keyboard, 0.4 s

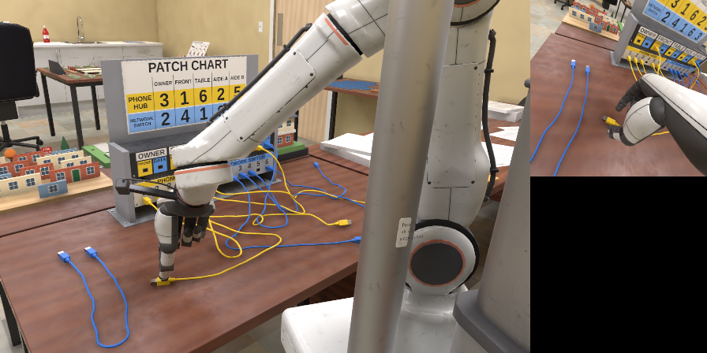R -191 457 705, -18 98 -5, -24 0 97, 23, tips 21 35 177, 22 98 178, 9 61 105, -14 57 94, -30 55 85. Base. Camera 508, 1 36 93, 100 -2 0

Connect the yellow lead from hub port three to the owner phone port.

> f1 x1
